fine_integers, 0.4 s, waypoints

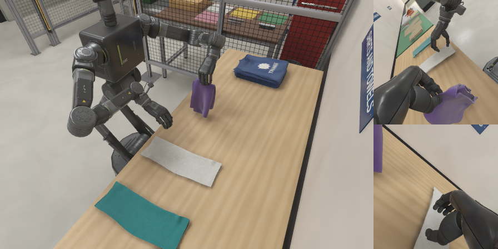R 375 -165 931, 25 0 -97, 97 -1 25, 47, tips 15 16 124, 21 78 125, 4 78 125, -13 78 122, -28 80 109. L 461 109 1040, -1 1 -100, 3 100 1, 0, tips 14 -35 124, 22 -49 125, 4 -50 126, -13 -47 121, -28 -49 110. Base. Camera 852 -833 1761, -32 62 -72, 89 46 0
37489,-16470,93098,21016,20705,2695,4696,1491,1607,12431,2054,7787,12516,425,7818,12523,-1258,7819,12184,-2788,8000,10921,46102,10878,103952,-413,-31317,-91,0,1438,-3510,12409,2170,-4949,12539,381,-4996,12571,-1295,-4695,12122,-2762,-4885,10951,0,0,0

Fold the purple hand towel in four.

37476,-16480,93100,21016,20704,2707,4731,1497,1617,12432,2061,7848,12561,448,7863,12520,-1254,7783,12181,-2769,7976,10908,45734,11609,104143,1998,-31264,5,0,2090,-7760,10000,1762,-2466,11138,533,-3665,11809,-1288,-4670,12109,-2776,-4927,10949,23,-18,0
